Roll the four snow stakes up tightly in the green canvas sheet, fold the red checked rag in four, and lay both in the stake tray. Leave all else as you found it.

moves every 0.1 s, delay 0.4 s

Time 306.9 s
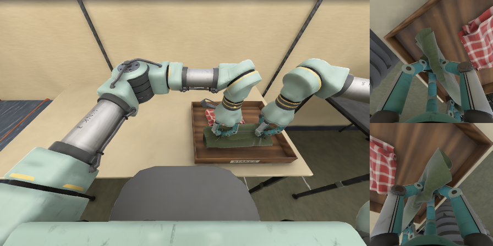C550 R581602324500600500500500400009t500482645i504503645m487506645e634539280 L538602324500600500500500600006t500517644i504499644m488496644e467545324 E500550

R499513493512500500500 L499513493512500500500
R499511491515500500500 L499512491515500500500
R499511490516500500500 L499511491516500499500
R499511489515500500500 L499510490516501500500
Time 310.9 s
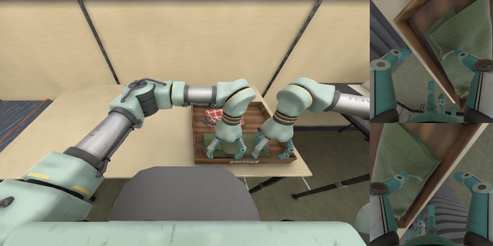C550 R582610309500597477500477403100t500442646i550529647m450529647e635543279 L539611309500597476500524597100t500558646i550471647m449471646e469558324 E500550

R499478512493500500500 L499478512493500500500
R499481514494500500500 L499481515494500500500
R499484517494500500500 L499484516495500500500
R499486517495500500500 L499486516495500500500
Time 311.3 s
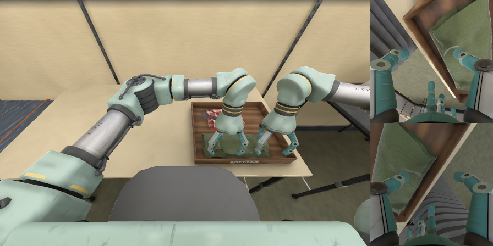C550 R582604310500595469500469405100t500442646i550529647m450529647e634541282 L539605310500595469500531595100t500558646i550471647m449471646e469555324 E500550

R498489514496500500500 L499489514496500500500
R498491510497500499500 L499492510497500500500
R499494505 L499495506
hold
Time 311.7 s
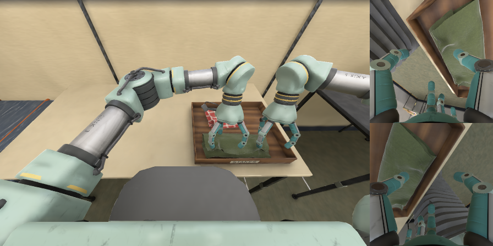C550 R582599315500593463500463407100t500442646i550529647m450529647e631537286 L539599315500593462500538593100t500558646i550471647m449471646e470551324 E500550

R499498500500500500500
hold
hold
hold
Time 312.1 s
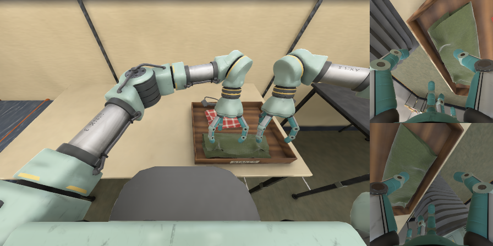C550 R582597318500591459500459409100t500442646i550529647m450529647e628535289 L539597318500591459500541591100t500558646i550471647m449471646e471548324 E500550

hold
R498498499 L498499498
R497498499 L496499498
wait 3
R499499499
hold
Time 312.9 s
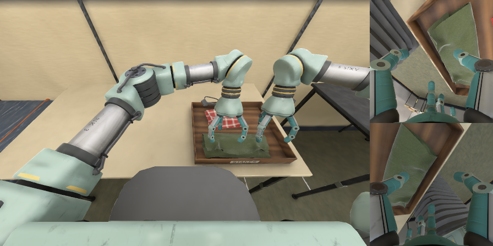C550 R581597318500591459500459409100t500442646i550529647m450529647e627535290 L539597318500591459500541591100t500558646i550471647m449471646e471548324 E500550

hold
R499501500t500494500i505503500m495503500 L499501500499500500500t500506500i505497500m495497500
R499504501499500500500t500490500i509505500m491505500 L499504501t500510500i509495500m492495500
R499510502497500500500 L499510503497500500500
R499515503496500500500i504502500 L499514504496500500500
R499518504495500500500 L499518505495500500500
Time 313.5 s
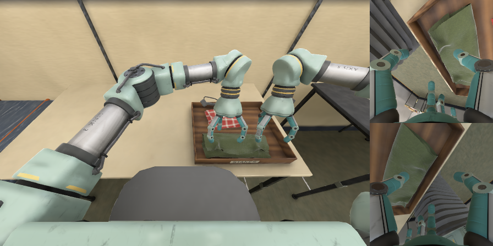C550 R581597318500591459500459409100t500442646i550529647m450529647e627535290 L538597318500591459500541591100t500558646i550471647m449471646e470548324 E500550

R499520504495500500500 L499519506495500500500
R499520505495500500500 L499520506495500500500
R499520504495500500500 L499519506495500499500
R499517503496500500500 L498516505
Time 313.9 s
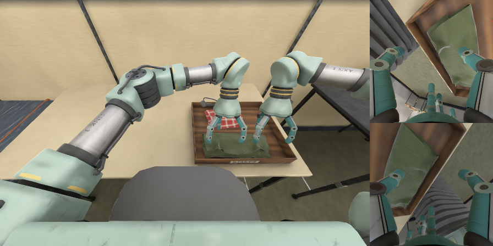C550 R581600319500590457500457410119t500432646i559534647m441534647e626537292 L538600319500590457500543590119t500567646i558466647m442466646e471551324 E500550

R499513502497500500500 L498512504497500500500
L498507502
R499503500 L499503500499500500500
hold
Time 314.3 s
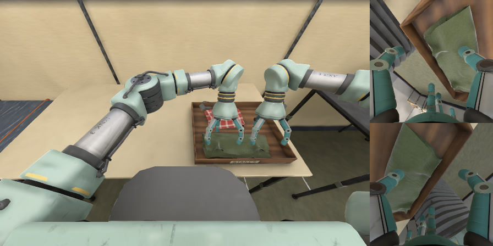C550 R581606320500588452500452412120t500432646i559534647m441534647e624540295 L539606321500588452500548588119t500568646i559466647m442466646e473554323 E500550

hold
hold
hold
R499499499 L499500499
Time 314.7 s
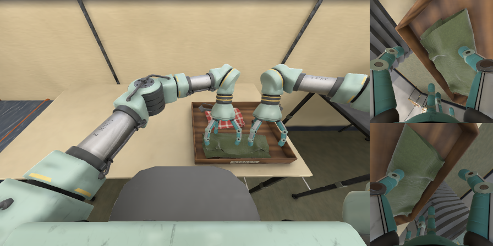C551 R581609321500587450500450413120t500432646i559534647m441534647e623541296 L538609322500586450500550586119t500568646i559466647m442466646e474555323 E500550

R499500499 L499501498
R499502498 L499503498
R499504498 L499504498
R499506498 L499505498
R499506498 L499506498
R499507498 L498507498
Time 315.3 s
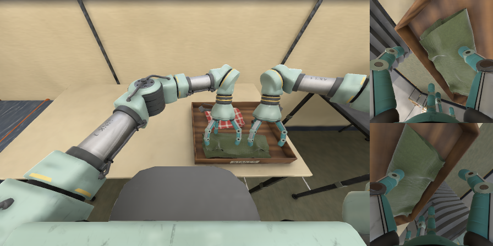C550 R581609321500587450500450413120t500432646i559534647m441534647e623542296 L539609322500586450500550586119t500568646i559466647m442466646e474556323 E500550

R499507498 L498507498
R499507498 L498507497
R499507498 L499507497
R499498499500500500500 L499498499
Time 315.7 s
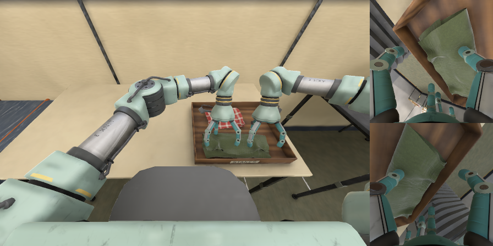C550 R581611321500587450500450413120t500432646i559534647m441534647e623543296 L539611322500586450500550586119t500568646i559466647m442466646e474557322 E500550

hold
hold
Rt500498501 Lt500501500
hold
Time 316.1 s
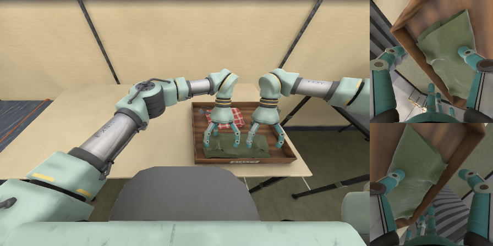C550 R581613321500587451500451413119t500433646i559534647m441534647e624544296 L539613322500587450500550587119t500567646i559466647m442466646e474558323 E500550

R499499498
Rt500503500i498499500m502499500 Lt500497500i499501500m503502500
R499497498t500512500i491495500m509494500 L499496498t500488500i491505500m510506500
R499494499i490494500m510494500 L499493498t500488500i490506500m511506500
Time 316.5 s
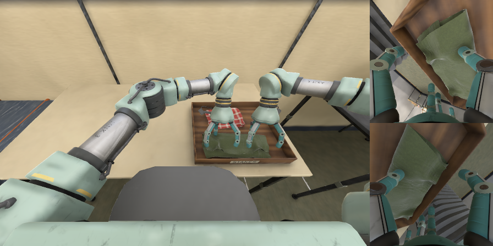C550 R581612321499587451500451413120t500432647i559534647m441534647e623543296 L538613322500587450500550587119t500568646i559466647m442466646e474558322 E500550

R499487499t500509500i490494500m510494500 L499488498t500491500i490506500m511506500
R499482499501500500500i490494500m510494500 L498483498501500500500t500496500i490506500m511506500
R499482497502500500500t500503500i490494500m511494500 L498483497503500500500t500497500i490506500m511506500
R499485496505500500500t500505500i490494500m510494500 L499485496505500500500t500495500i490506500m510506500
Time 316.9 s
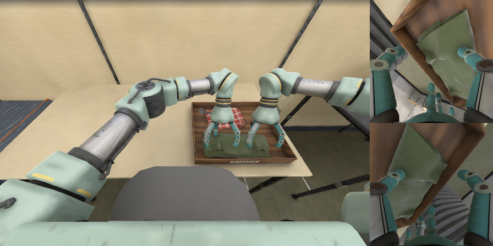C550 R581612321499587451500451413113t500436647i556532647m444532647e623543296 L538612322500587450500550587111t500563646i556467647m445468646e474558322 E500550

R500490495507500500500t500508500i490494500m510494500 L499490494507500500500t500492500i490506500m510506500
R500495495508500500500t500508500i489494500m510494500 L499495493508500500500t500491500i490506500m510506500
R500498495509500500500t500511500i489494500m511494500 L499498492510500500500t500488500i489506500m509505500
R500500494510500499500t500512500i495497500m505498500 L499500492510500500500t500488500i495503500m504503500
